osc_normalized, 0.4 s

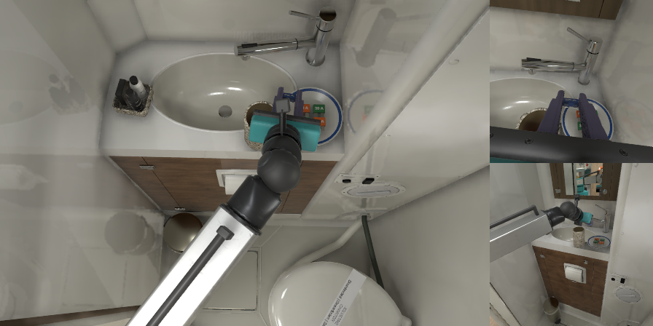R 1065 240 162, 66 48 -58, 59 -81 0, 28. Camera 713 8 999, 20 21 -96, 72 -69 0

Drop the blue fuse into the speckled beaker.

[-0.327, 0.103, -0.056, -0.100, 0.139, 0.025, 0.65]
